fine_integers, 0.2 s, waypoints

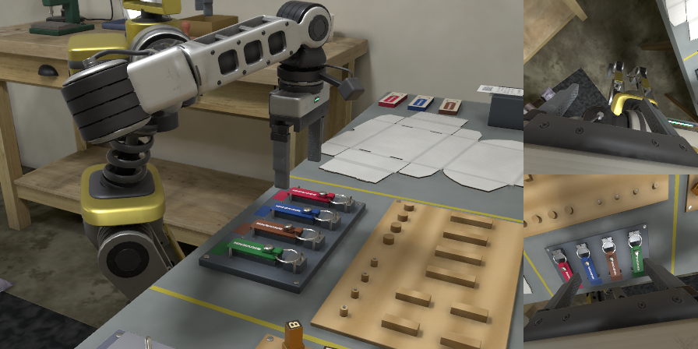R 210 -413 138, 0 0 -100, -68 -74 0, 110. L 180 214 303, 0 0 -100, 0 -100 0, 110. Base. Camera -52 -1162 457, 24 89 -39, 96 -26 0
21039,-41303,13791,29246,-11426,-19,10995,17996,21419,30293,31412,3,4,11000,0,0,0

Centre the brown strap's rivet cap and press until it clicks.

20992,-41243,13516,29254,-11421,-10,10996,17989,21417,30257,31415,2,-2,11000,4,-2,0
